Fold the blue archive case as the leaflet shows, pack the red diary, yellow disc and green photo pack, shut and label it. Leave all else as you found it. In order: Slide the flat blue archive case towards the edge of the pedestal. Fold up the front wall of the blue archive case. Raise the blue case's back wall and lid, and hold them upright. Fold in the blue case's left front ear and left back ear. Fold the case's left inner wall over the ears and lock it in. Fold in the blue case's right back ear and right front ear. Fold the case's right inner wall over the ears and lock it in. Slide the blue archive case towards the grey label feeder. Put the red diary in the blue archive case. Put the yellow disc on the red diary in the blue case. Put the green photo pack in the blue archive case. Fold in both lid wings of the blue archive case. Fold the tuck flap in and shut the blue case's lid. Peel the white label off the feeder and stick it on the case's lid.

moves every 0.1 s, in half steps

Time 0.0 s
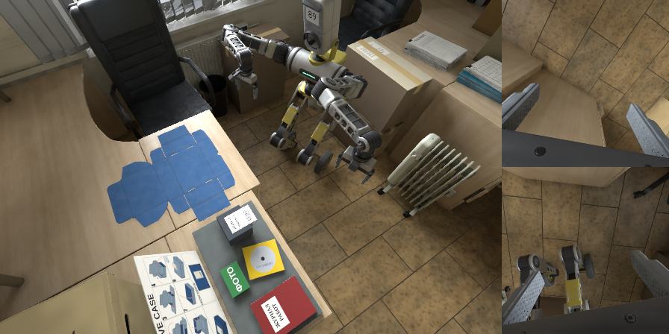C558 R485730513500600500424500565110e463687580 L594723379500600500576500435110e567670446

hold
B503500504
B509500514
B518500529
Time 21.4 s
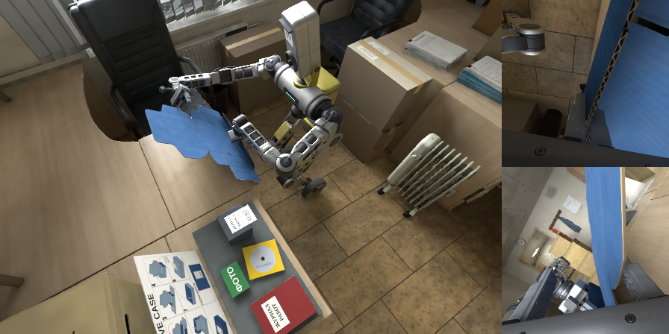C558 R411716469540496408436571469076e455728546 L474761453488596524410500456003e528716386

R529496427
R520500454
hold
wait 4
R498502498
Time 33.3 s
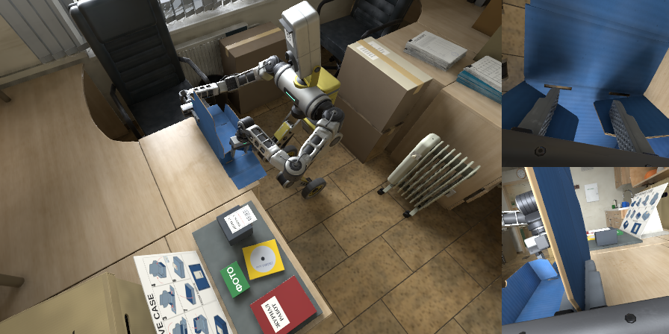C558 R426731465549494413413494451003e462742547 L473756431479598497416480450064e535711378

L486502523501500494500
L520500474515504507500
L546500435526504516500
L562500430530506515500
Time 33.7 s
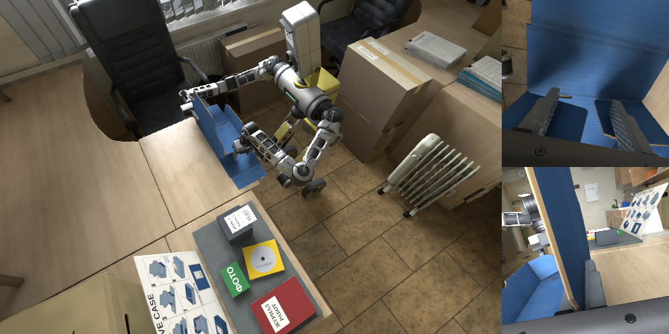C558 R426731465549494413413494451003e462742547 L479755425474596509415481450064e542713374

L571498437531506513500
L581498442533506511500
L585500444535506511500
L587502446533504509500
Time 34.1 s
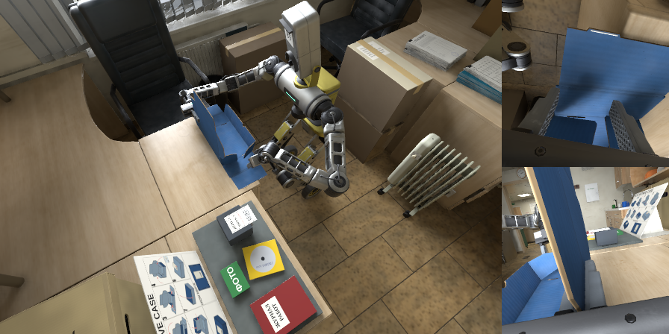C558 R426731465549494413413494451003e462742547 L494755414467589530415485450064e575717363

L588508448531504509500
L588516452531504511500
L588524456529504513500
L591530460525504514500
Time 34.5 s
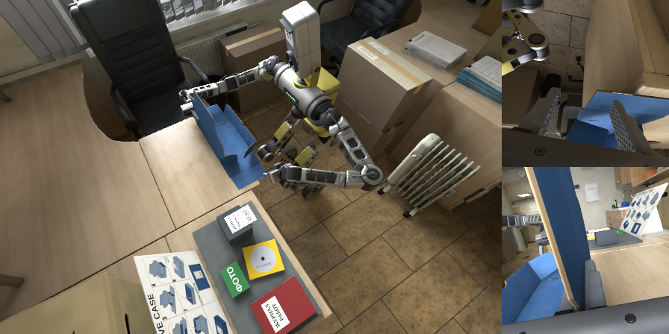C558 R426731465549494413413494451003e462742547 L516758402459575552415489449064e607710367

L569526469517502510500
L533512485509502505500
hold
hold
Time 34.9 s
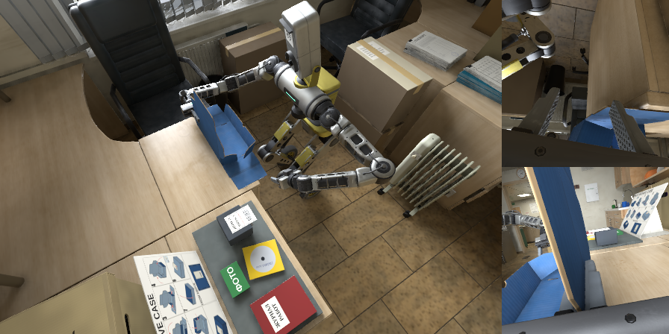C558 R426731465549494413413494451003e462742547 L523761399457570557415489449064e616704371

hold
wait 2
L496502500
hold
L498502500
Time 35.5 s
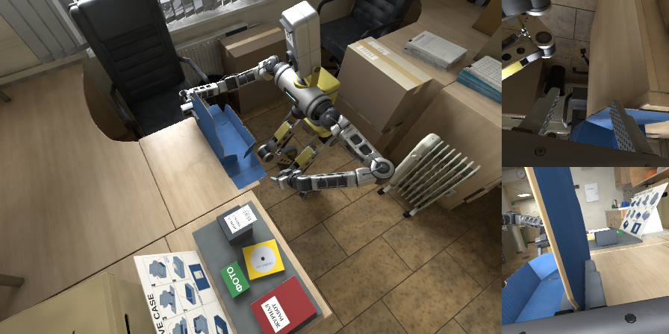C558 R426731465549494413413494451003e462742547 L523761399457570557414489450064e616705370

hold
hold
L491530509500500498532
L484552520
L478542526
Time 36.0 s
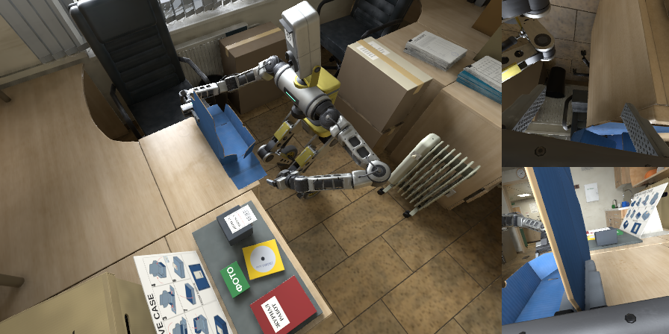C558 R426731465549494413413494451003e462742547 L521768402458570557414490450096e613707369

L480518526500500500500
L482500526
L484488526
L484468522502500502500
